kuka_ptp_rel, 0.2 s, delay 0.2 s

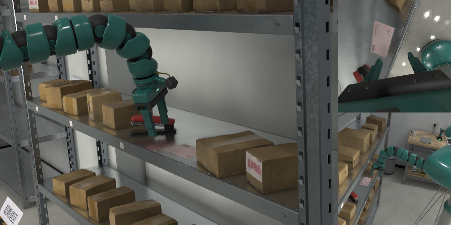R joints -102 37 36 0 -13 -29 43, 543 331 91, 11 20 -97, -21 -95 -22, 70. Torso joints 584. Camera 935 -1113 469, -24 95 -22, 97 22 -8

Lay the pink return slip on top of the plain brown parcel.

PTP_REL {A1 0.54, A2 -2.61, A3 -0.37, A4 2.35, A5 7.18, A6 -1.97, A7 2.36}
GRIP(0.1)
SET_torso({t1 -23.7})
